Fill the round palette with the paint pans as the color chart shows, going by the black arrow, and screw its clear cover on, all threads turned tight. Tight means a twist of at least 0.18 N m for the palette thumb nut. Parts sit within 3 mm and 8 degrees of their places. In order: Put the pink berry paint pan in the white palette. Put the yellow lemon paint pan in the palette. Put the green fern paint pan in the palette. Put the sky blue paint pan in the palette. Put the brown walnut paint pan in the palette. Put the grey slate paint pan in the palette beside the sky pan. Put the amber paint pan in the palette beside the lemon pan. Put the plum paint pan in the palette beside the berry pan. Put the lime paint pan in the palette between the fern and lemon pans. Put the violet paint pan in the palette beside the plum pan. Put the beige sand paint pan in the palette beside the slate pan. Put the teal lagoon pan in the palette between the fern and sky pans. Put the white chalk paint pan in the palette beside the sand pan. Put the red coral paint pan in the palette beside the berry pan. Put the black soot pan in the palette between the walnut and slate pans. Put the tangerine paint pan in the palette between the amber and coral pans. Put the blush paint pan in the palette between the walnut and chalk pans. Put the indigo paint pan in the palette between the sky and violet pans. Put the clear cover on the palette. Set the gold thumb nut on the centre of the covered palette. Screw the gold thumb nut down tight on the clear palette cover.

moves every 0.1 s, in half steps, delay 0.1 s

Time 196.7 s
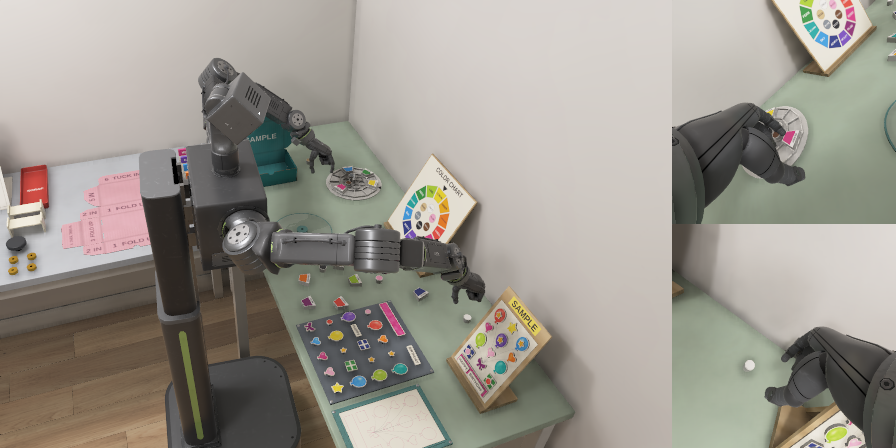C540 R597789524500600500596500527026t513512604i513566605m505536563r492533556l482533550e528705474 L497795676504597477400503497034t512493605i513429606m505464562r492466555l482467550e413710673

L441492369476544505500
L465502362483542505500
L496512358491534504500
L522520355500526502500e535546519
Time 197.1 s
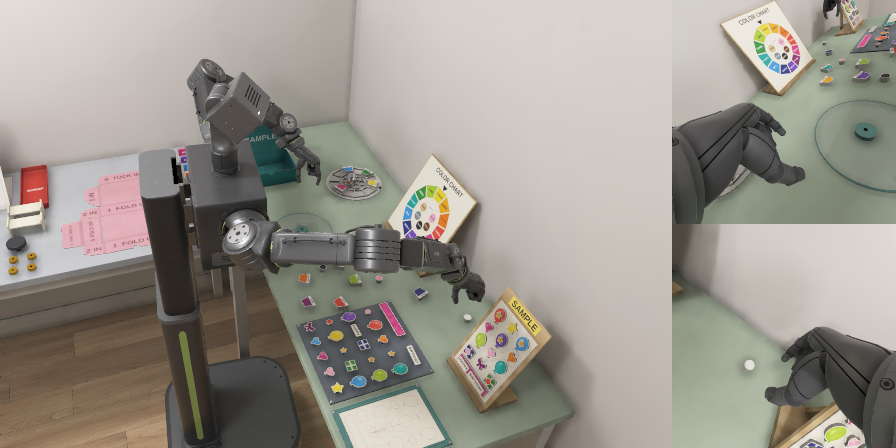C540 R597789524500600500596500527026t513512604i513566605m505536563r492533556l482533550e528704474 L486793655495593465402503520034t512493605i513429606m505464562r492466555l482467550e406711671

L544524364506514501500
L558524375511504498500
L570522386515490495500
L583520393520476492500
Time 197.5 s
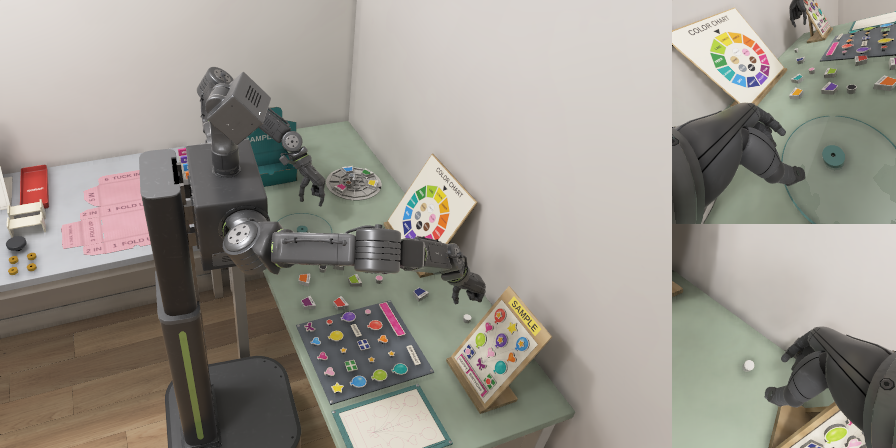C540 R597789524500600500596500527026t513512604i513566605m505536563r492533556l482533550e528704474 L492797633489594467405500532034t512493605i513429606m505464562r492466555l482467550e413720675

L598518400524462491500
L609514406529452490500
L612510411528446492500
L607506418527446495500e646662404
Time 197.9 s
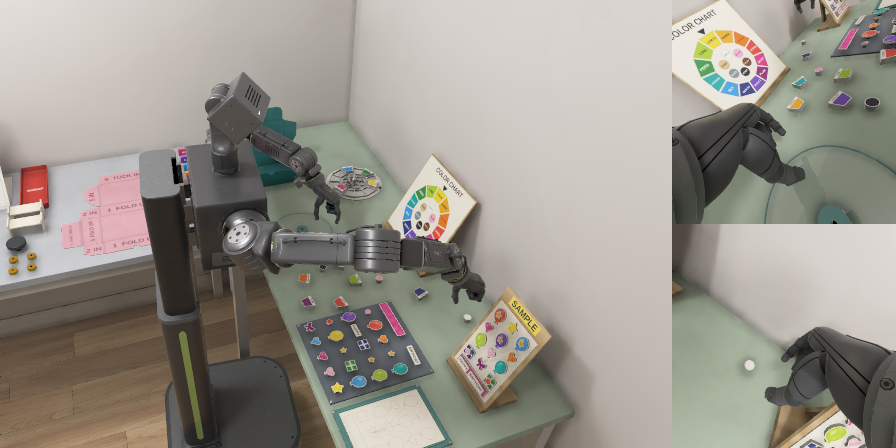C540 R597789524500600500596500527026t513512604i513566605m505536563r492533556l482533550e528704474 L506801616495597477402499518034t512493605i513429606m505464562r492466555l482467550e422754672

L598504420525450499500e671572431
L582504427522458501500e689466476
L569506441520464500500e696380501
L557508461518466502500e684338499
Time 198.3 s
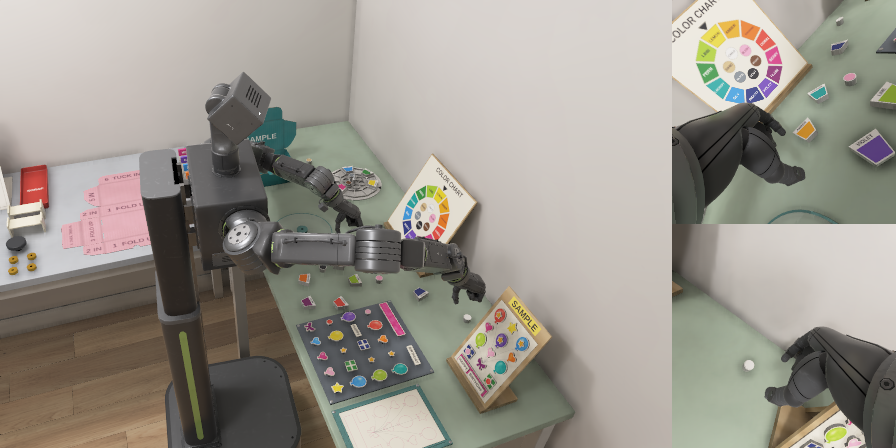C540 R597789524500600500596500527026t513512604i513566605m505536563r492533556l482533550e528704474 L523803603500599490401499490034t512493605i513429606m505464562r492466555l482467550e448772660

L542520484516472501500e640360486
L527532495512478502500e592410478
L514530501e549456481
hold
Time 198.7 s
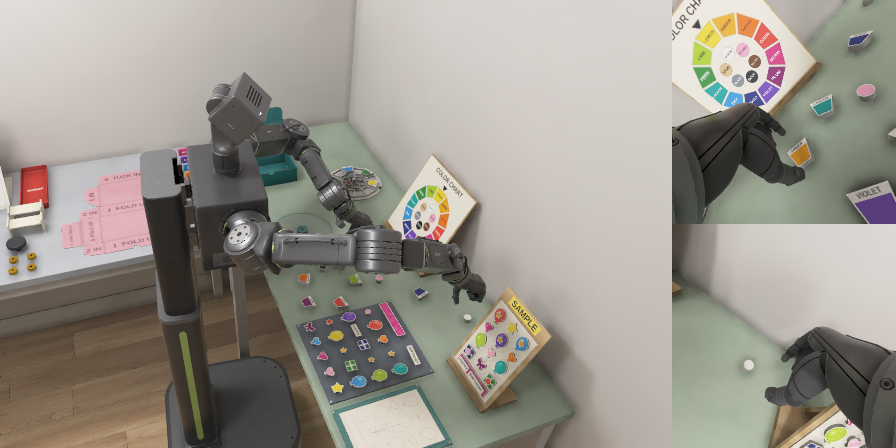C540 R598789524500600500596500527026t513512604i513566605m505536563r492533556l482533550e528704474 L531806598501600499403500474034t512493605i513429606m505464562r492466555l482467550e473750659

hold
hold
hold
hold
hold
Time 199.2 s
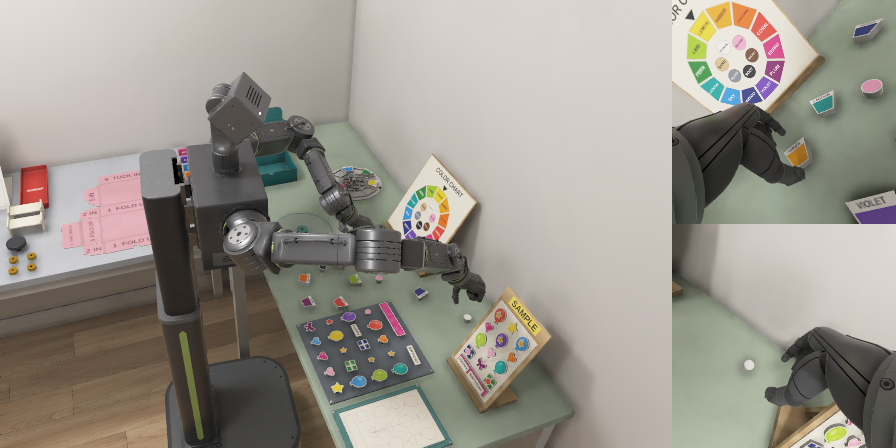C540 R597789524500600500596500527026t513512604i513566605m505536563r492533556l482533550e528704474 L532808598500600500404500471034t512493605i513429606m505464562r492466555l482467550e476748658

hold
L498500502
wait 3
L496510501t500496500i500504500
L496520501500502500500e502500498
L496528501e507496495
L498528502t500496500i500505500e507498495
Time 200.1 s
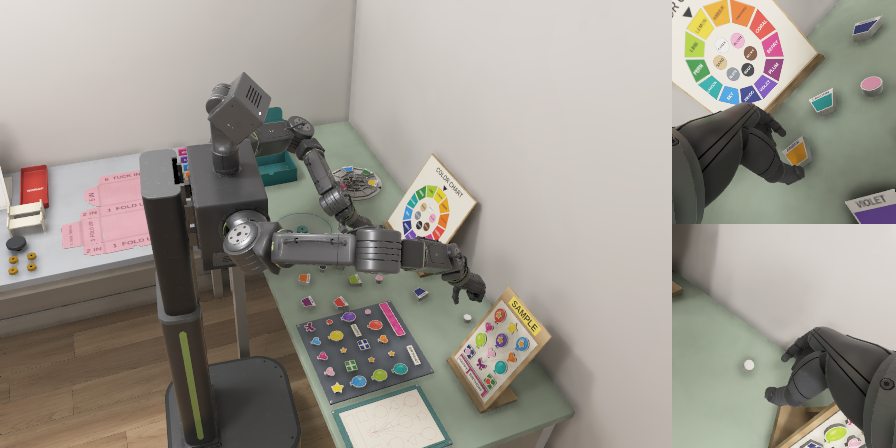C540 R597789524500600500596500527026t513512604i513566605m505536563r492533556l482533550e528704474 L532810598500600500404500472030t512490605i513431606m505464562r492466555l482467550e476749658

L498524500t500496500i500505500e507500495
L498516500i500505500
Lt500496500i500506500
Lt500496500i500506500
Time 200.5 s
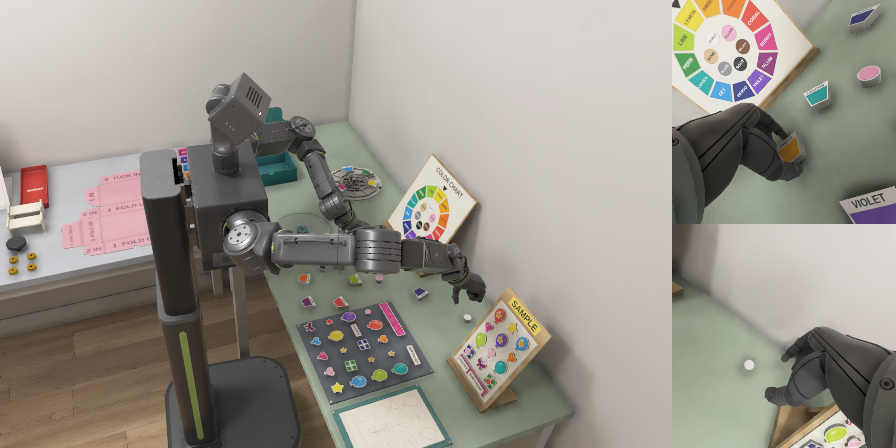C540 R597789524500600500596500527026t513512604i513566605m505536563r492533556l482533550e527704474 L532814598500600500404500472023t512486605i513437606m505464562r492466555l482467550e477748658

L498500502t500495500i500507500
Lt500495500i500507500
Lt500497499i500504499
Lt501493498i501508497m500500499r500500499l500500499
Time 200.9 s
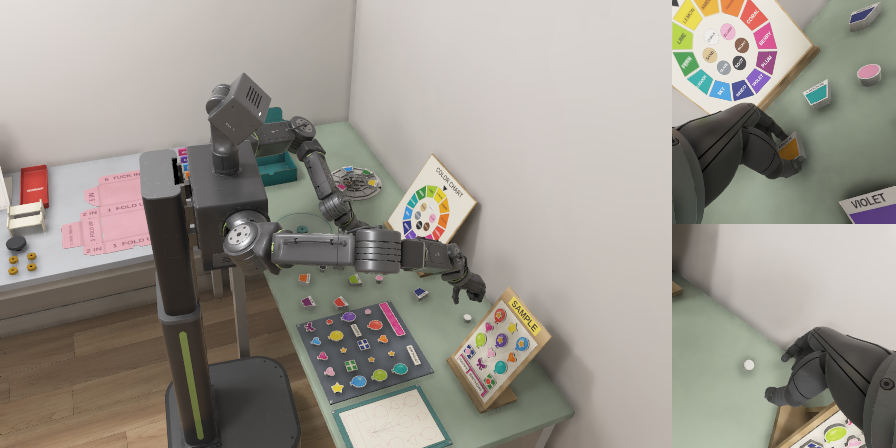C540 R597789524500600500596500527026t513512604i513566605m505536563r492533556l482533550e527704474 L532814598500600500404500472018t512483605i512442606m505464562r492466555l482467550e477748658

Lt501488497i502512496m500500497r500500497l500500498
Lt501487497l501500498
Lm500500497l501500498
Re503488517 Li501512497m500500497r500500498l501500498
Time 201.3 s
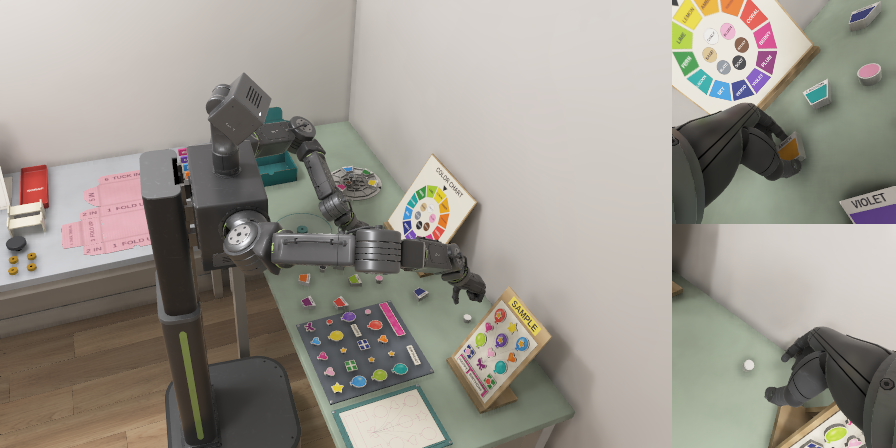C540 R597789524500600500596500527026t513512604i513566605m505536563r492533556l482533550e527704474 L532814598500600500404500472017t513483604i513443605m505464559r492466553l483467548e477748658

Re503482525 Lr500500498
R489498485504498501500 L498486500m500500497r500500498l500500498e504486501
R477500461512498502500e483500456 L498468502e509466504
R458498428521496506500 L498442518500508500500m500500497r500500498l500500498e493442523
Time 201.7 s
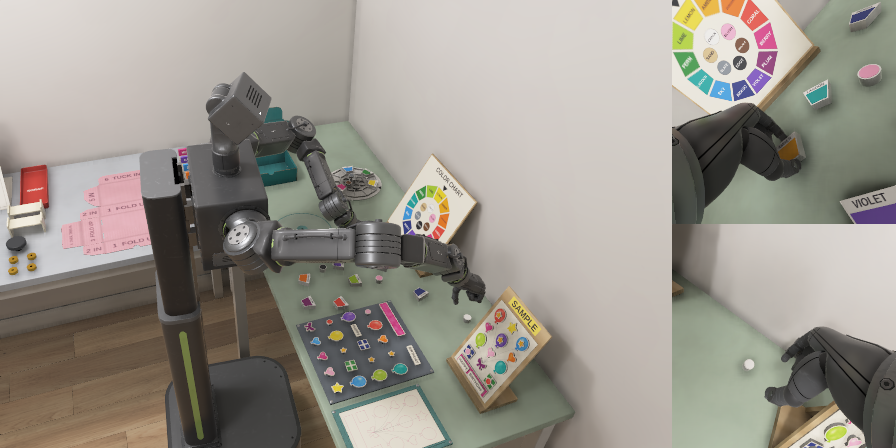C540 R597789523500600501596500528026t513512604i513566605m505536563r492533556l482533550e527702476 L532814599500600500404500472016t513482604i512443605m505464556r492466551l483467546e477748658

R441496400529496508500e443510382 L501424543500522500500e464428544
R423486388536496512500 L506420579500536500500e426430564
R406478389540498512500 L512428613500544500500m500499499r500499498l500499499e395442572
R391470402542502513500 L517446638500548500500e384446568
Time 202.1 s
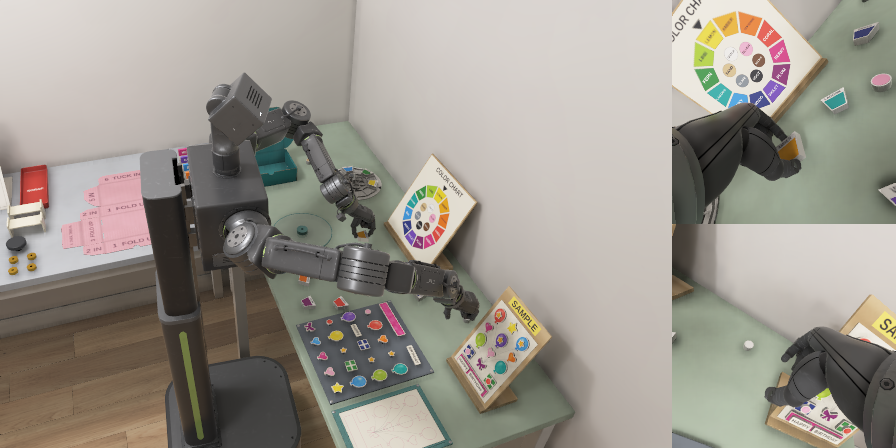C540 R588788507495598517596500529026t513512604i513566605m505536563r492533556l482533550e519703458 L532802606500600500401500485016t513482604i512443605m505464554r492466549l482467544e472738663

R378468418543506511500 L520460651498550500500
R368472448543512511500 L521472657498552500500
R357482489539516510500e326712405 L520478659500554498500
R360494535533522509500e350718453 L518482661501556496500
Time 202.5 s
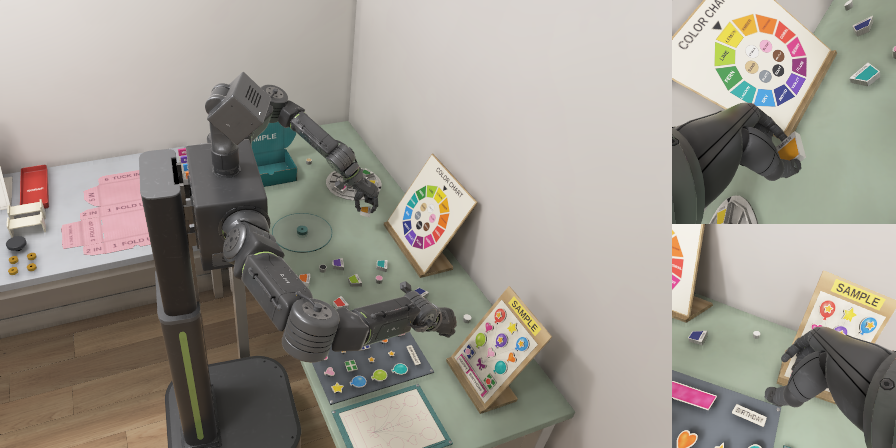C540 R569783494491591539597499524026t513512604i513566605m505536563r492533556l482533550e495717432 L535796630498600500401498513017t513482604i512443605m505463553r492465548l482466543e454730673

R372506566524528505500 L518488661501558496500
R406512581512528502500 L515494646501554496500
R444516582504524501500 L510506619499546496500
R476518577498516500500e553482509 L507512593499540496500
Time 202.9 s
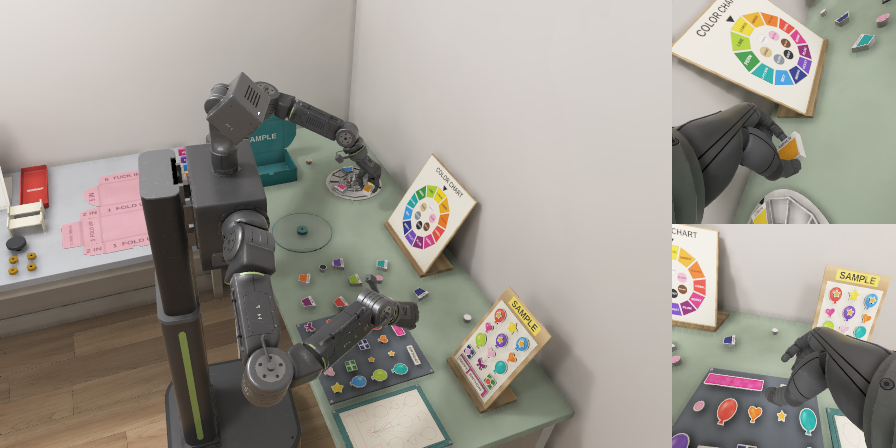C540 R550784505495586551599500510026t513512604i513566605m505536563r492533556l482533550e475747426 L538795656499600501409499542017t513482604i512443605m505463553r492465548l482466543e448728675

R494520568494512499500e563512521 L506518581500534498500
R524524562486508499500e571578551 L507530583502534498500
R558528565478502499500 L508546591502534500500
R592528570470492498500 L505562583500530500500
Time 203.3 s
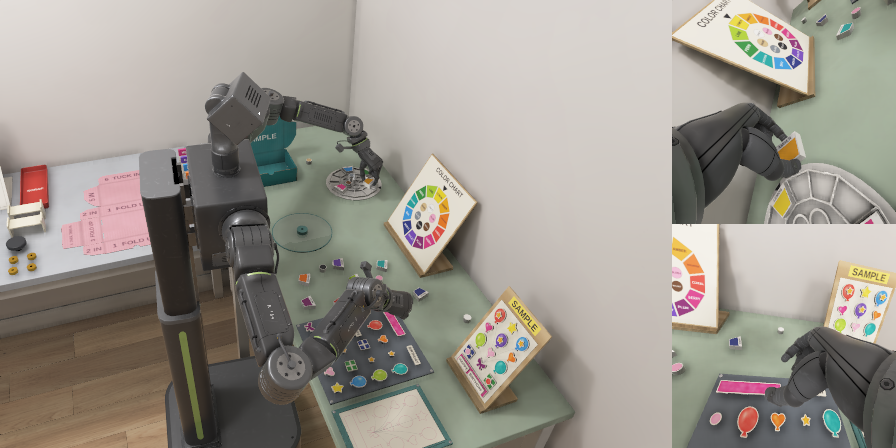C540 R550788515499588547600500502026t513512604i513566605m505536563r492533556l482533550e483750429 L539799670500600500420500560017t513482604i512443605m505463553r492465548l482466543e451733674

R616528571465486499500 L504568562500522498500t499488498m500499500r499499499l500499499
R630528562464482497500 L501558535
R637528549462480496500 L499536516
R637528538462480494500
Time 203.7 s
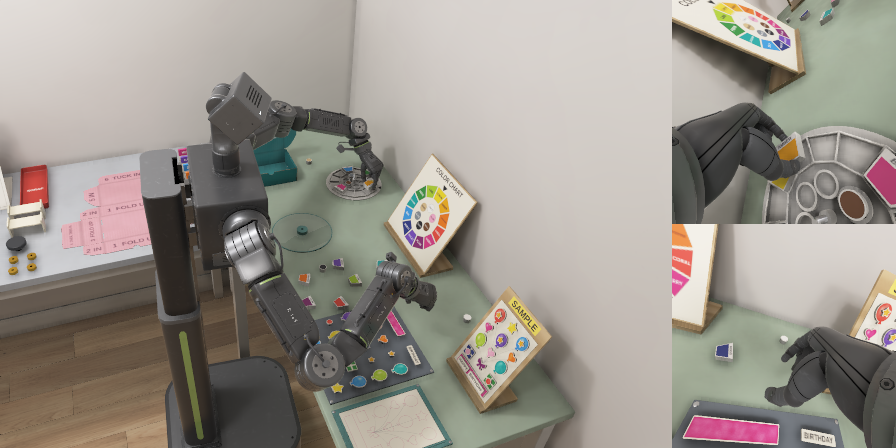C540 R569793525497595530600500509026t513512604i513566605m505536563r492533556l482533550e500768448 L540809680500600500427500569017t511482604i512443605m505462553r491464547l482465543e461741669

R639532531465480493500
R636536526467480493500
R631542521469480492500
R605546514473484492500 Lt502488498i502512497r500499500
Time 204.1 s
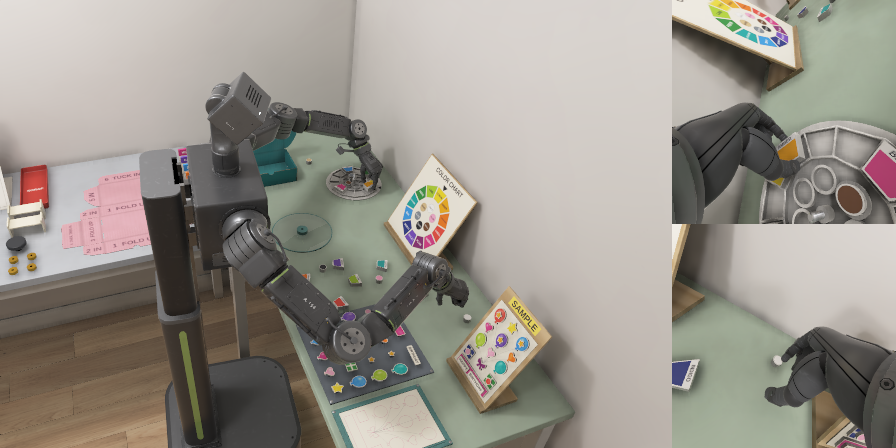C540 R592799530497599510598501521026t513512604i513566605m505536563r492533556l482533550e515768466 L540810681501600500427500569017t511482604i512443605m505462553r491464547l482465543e462742668

R572550507481488492500
R539544500
R517530497
hold
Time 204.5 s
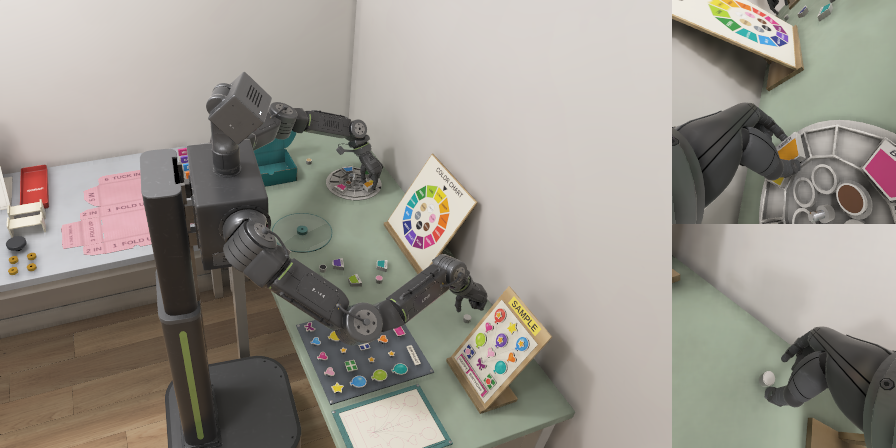C540 R604806532500600500596500527026t513512604i513566605m505536563r492533556l482533550e522767479 L540810681501600500427500569017t512482604i513443605m505462553r491464547l482465543e462742668

hold
hold
hold
hold
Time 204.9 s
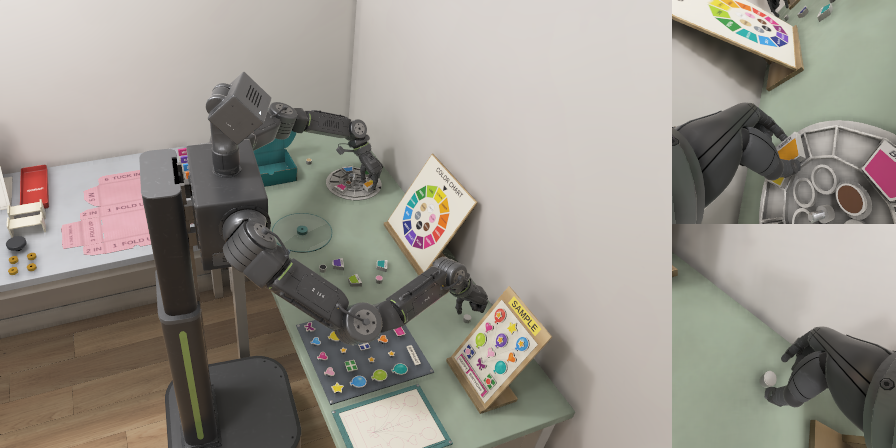C540 R605808532500600500596500527026t513512604i513566605m505536563r492533556l482533550e522767479 L540810681501600500427500569017t512482604i513443605m505462553r491464547l482465543e462742668

hold
hold
L499496496
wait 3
R499510494t500503500i500497500 L496502497500498500500
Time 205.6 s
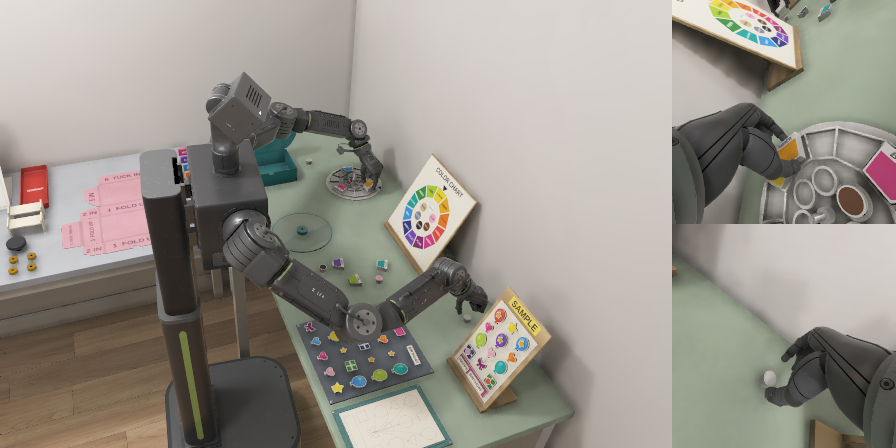C540 R605808531500600500596500527026t513512604i513566605m505536563r492533556l482533550e522767479 L541810680501600500427500569017t512482604i513443605m505462553r491464547l482465543e462742668

R502522492t500505500i500495500 L495506495500496500500
R502532492500500502500t500505500 L495510495
R501532496t500504500i500495500 L497512495
R498524498t500504500i500495500 L498510498
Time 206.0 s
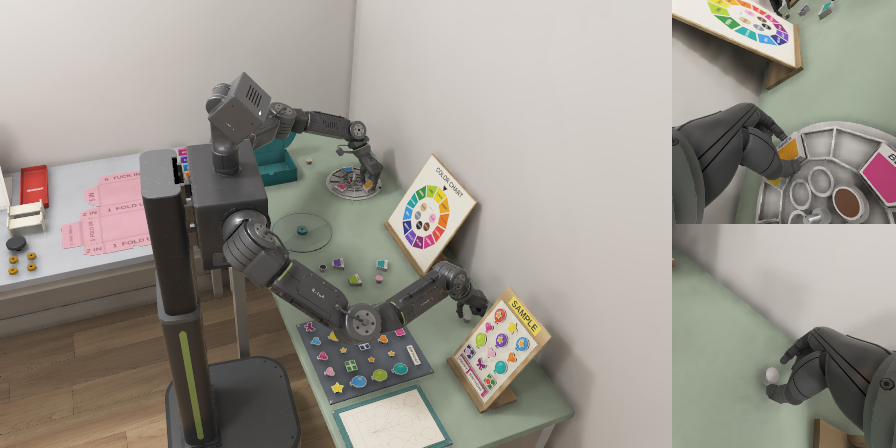C540 R605811531500600500596500527020t513517604i513562605m505536563r492533556l482533550e521768480 L540811680501600500426500568017t512482604i513443605m505462553r491464547l482465543e461743669

R498516500 L498510498
Rt500503500i500495500
Rt500503500i500495500
Rt500503500i500495500 Lt503488497
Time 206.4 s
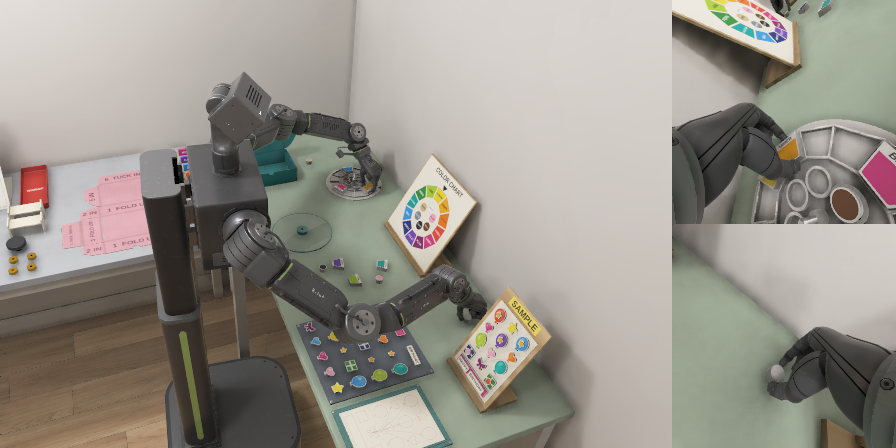C540 R605814531500600500596501527014t513520604i513557605m505536563r492533556l482533550e521769481 L540813680501600500426500568017t512482604i513443605m505462553r491464547l482465543e462744668

Rt500504500i500495500
Rt500504500i500495500
Rt500503500i500496499m500500499
Rt500507498i501492497m500500498r500501498l500500499
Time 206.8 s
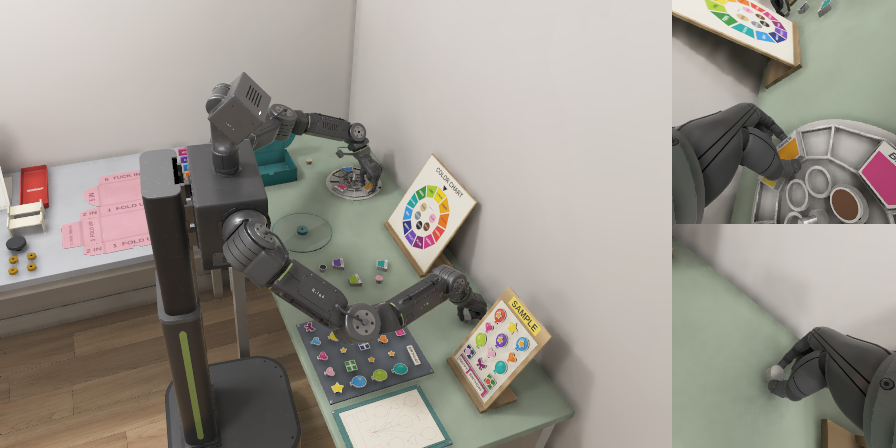C540 R605814531500600500596500527010t513522605i513553606m505536563r492533556l482533550e521769481 L540813680501600500426500568017t513482604i512443605m505462553r491464547l482465543e462744668

Rt501512497i502489496m500500497r500500497l501500498
R496488497 Lt500494499i501506499
R496470497t501513497i502489497m500500497r500500498l501500498 Lt500499500i500500501
R498446498r500500498l500500498 L498498498t500501500i500499500
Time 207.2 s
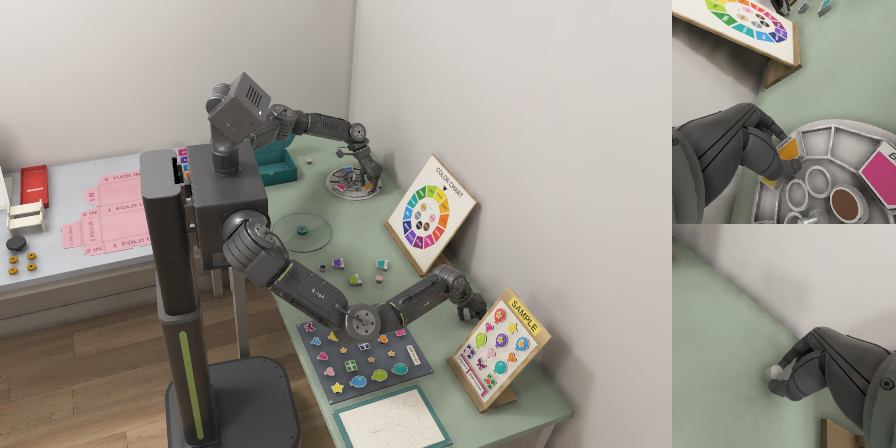C540 R605814530500600500596501527009t513523604i513552605m505537560r492533553l482533548e521769481 L540813680501600500426500568018t513483604i513443605m505462553r491464547l482465543e462744668

R498428500m500500497r500500498 Lt500502500i500499500
R498430500 L498494498t500502500i500498499
R498452498i502488496m500500497r500500498l500500498 L498490498t500503500i500497500
R498476498e507486497 L498482498t500508500i500490500m500501503r500502502l500500501
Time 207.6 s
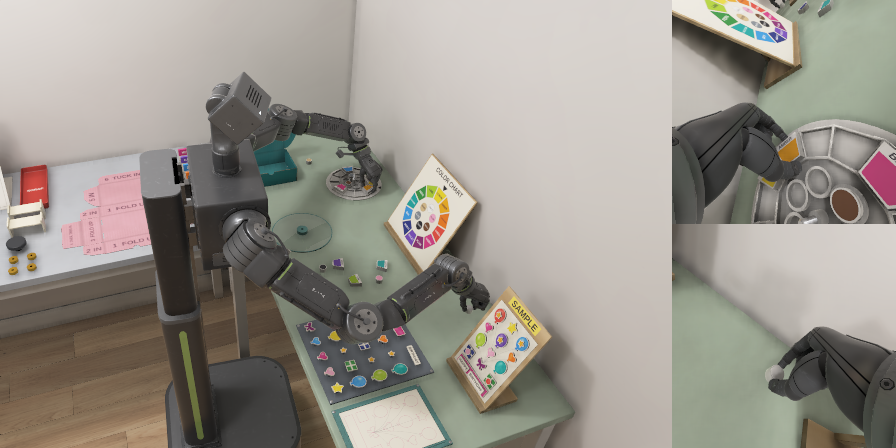C540 R605804531500600500596500527009t513523604i513552606m505537557r492533551l482533546e522766479 L540813680501600500426500568021t512485604i512440605m505462553r491464547l482465543e462744668

L498476498t500508500i500489500m500502506r500501502l500501504
Ri501488496m500500498r500501498l500501498 L497464495t500505500m500502506r500502506l500501503
L494448491500504500500m500500505r500500504l501501505e492470511
L488434471500514500500m500500504r500500502
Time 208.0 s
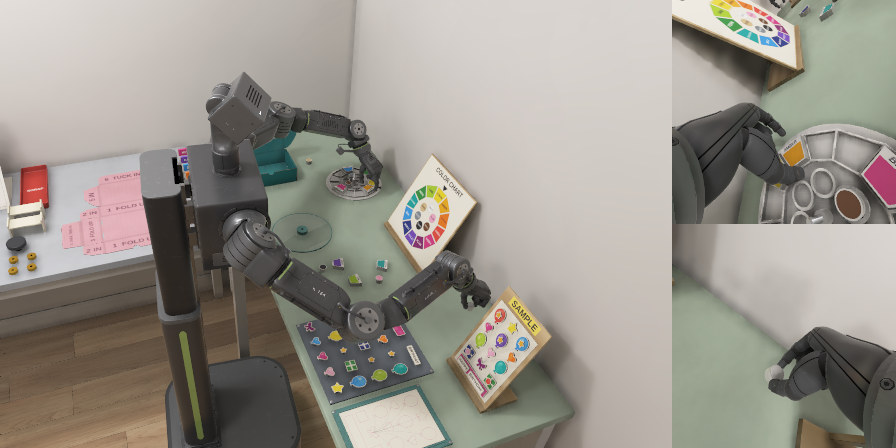C540 R605802531500600500596500527009t513523605i514552605m505537554r492534549l482534544e523764478 L540809680501600500426500568033t512492604i512429605m505464559r491466551l482466546e460742669

Rm500501499r500501499l500501499 L476426438500526500500r500500502l501501503
L465430403500538500500m500500502
L454442376500544502500l500500501
L449454359498546502500r500500502l500500501
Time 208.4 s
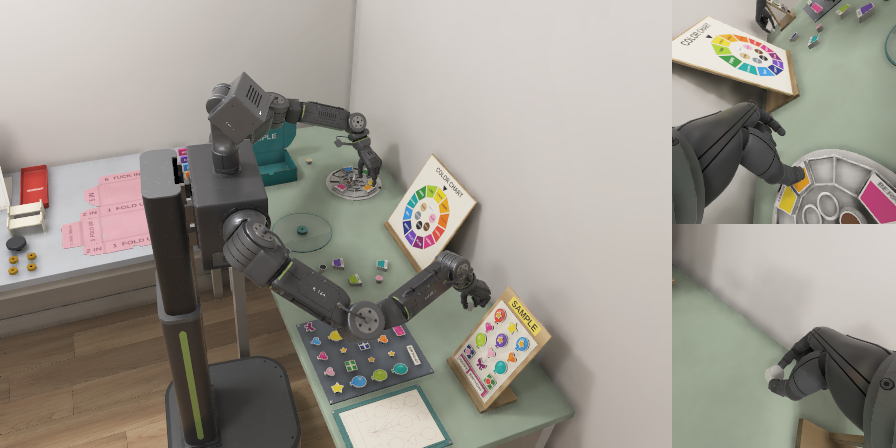C540 R605802530500600500596501527009t513523605i513552605m505538553r492535548l481535543e523764478 L537798670501600501437500578033t512492604i512429605m505464562r492466554l482467549e455736672

Rr500501499 L447466350498548502500e478482508
L446472348498548502500e491480504
L446476346498550502500
L446480348498552500500
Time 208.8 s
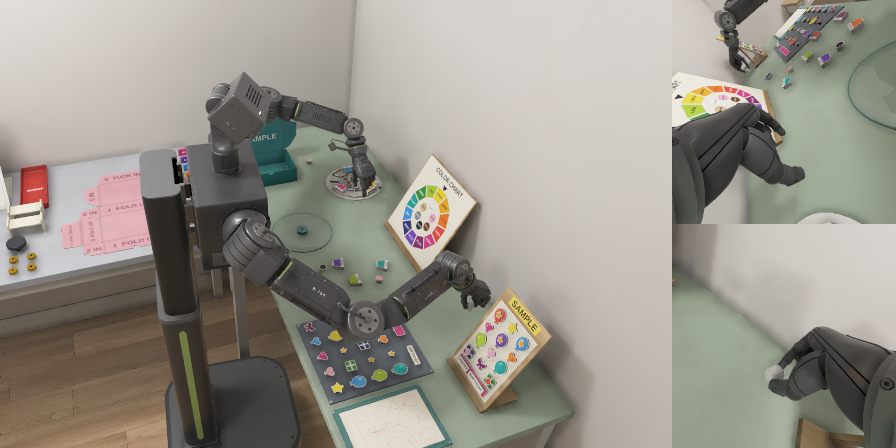C540 R605802530499600500596501527009t513523605i513552605m505538553r492536547l481535543e523764478 L529792646500600501459500591033t512492604i512429605m505464562r492466555l482467550e450732674

L446482348498556500500
L447484348498558502500
L447486348498562502500
L449488351498564502500e573496472
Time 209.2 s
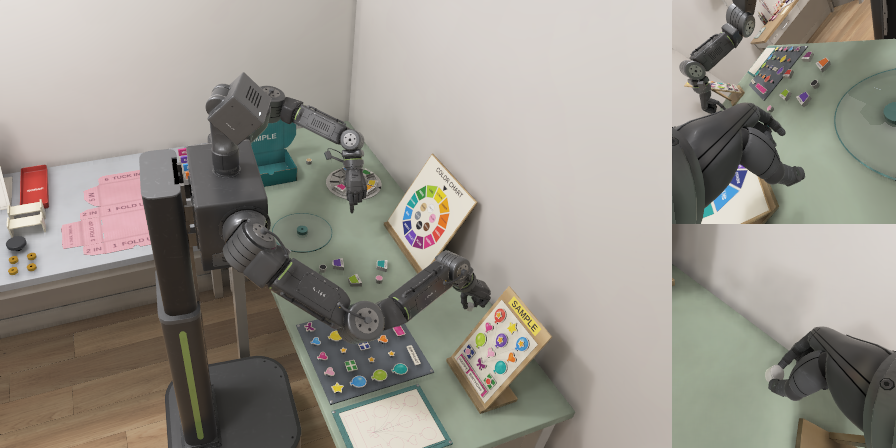C540 R605802530500600500596501527009t513523605i513552605m505538553r492536547l481535543e523765478 L521790622500600500489500599033t512492604i512429605m505464562r492466555l482467550e453731673

L449492351498566500500
L451494351500564500500
L449498349500564502500
L449502349500562502500
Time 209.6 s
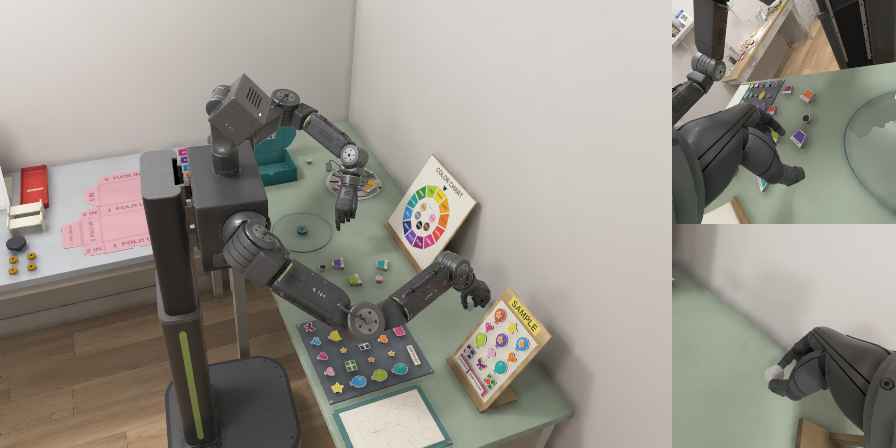C540 R605802530500600500596501527009t513523605i513552605m505538553r492536547l481535543e523765478 L513789598500600500525500597033t512492604i512429605m505464562r492466555l482467550e465731668

L449506349498560502500e610514414
L449512351498560500500e608514402
R496498499 L449518353498560500500e605516389
L446528356498560500500e597526377
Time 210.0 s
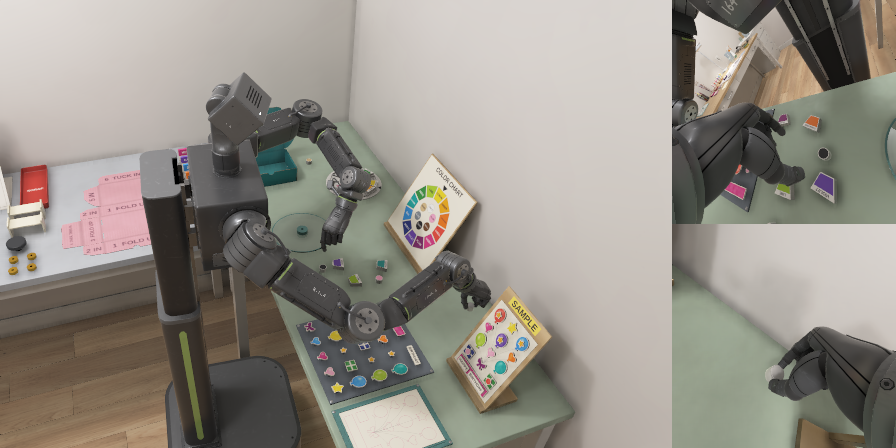C540 R605802530500600500596501527009t513523605i513552605m505538553r492536547l481535543e523764478 L505790573500600501556500583033t512492604i512429605m505464562r492466555l482467550e483732656

L444538358498560500500e587538365
L443550368498560500500e574540358
L445560378498558500500
L452564404498548500500
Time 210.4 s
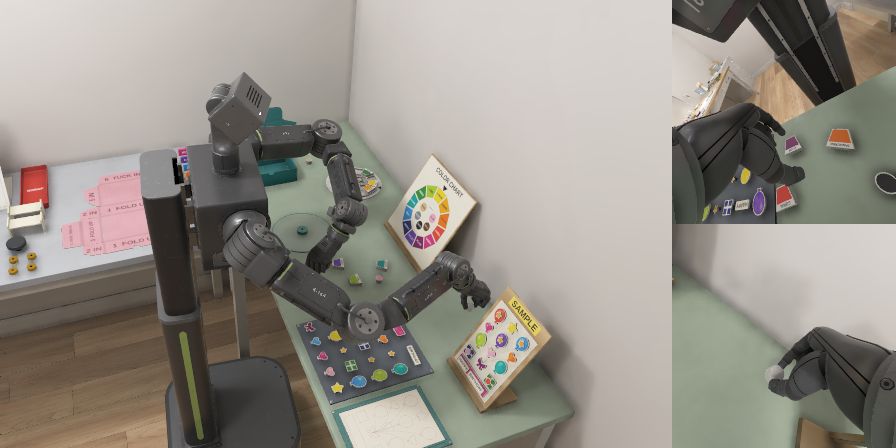C540 R605802530500600500596501527009t513523605i513552605m505538553r492536547l481535543e523764478 L497797551499600501581500559033t512492604i512429605m505464562r492466555l482467550e498737634

L464564435498534500500
L479552465
L489532485
hold
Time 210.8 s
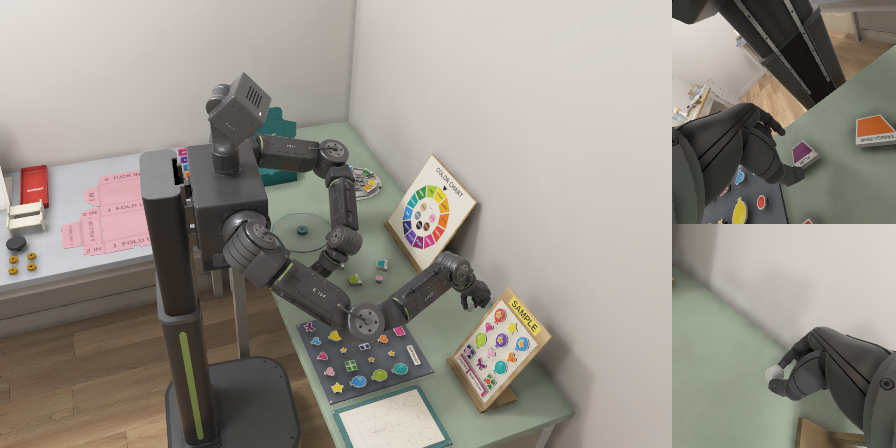C540 R605802530500600500596500527009t513523605i513552605m505538553r492536547l481535543e523764478 L492806540499600500590501543033t512492604i512429605m505464562r492466555l482467550e503744618

hold
hold
Rt502512496
hold
hold
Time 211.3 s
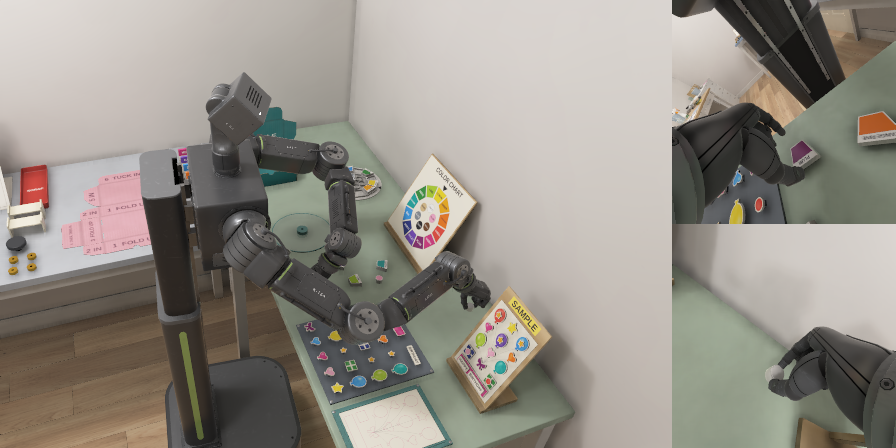C540 R605802530500600500596501527009t513523604i513552605m505538553r492536547l481535543e523764478 L492808539499600500590500543033t512492604i512429605m505464562r492466555l482467550e503745617

R497498504 L499500504
L499500506
hold
R497496504 L497500504
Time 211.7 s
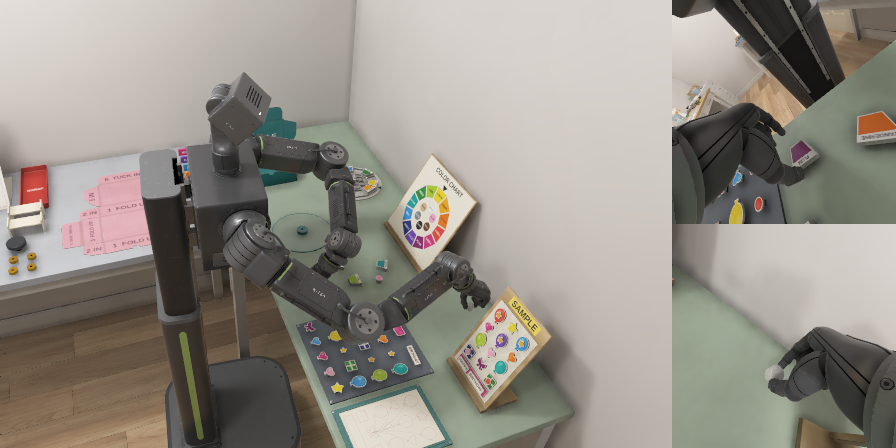C540 R605802530499600500596501527009t514523604i513552605m505538553r492536547l481535543e523764478 L492808540499600500590501543033t512492604i512429605m505464562r492466555l482467550e503746617

hold
hold
hold
L495512503500502500500t500497500i500503500
L495524503500502498500t500495500i500505500
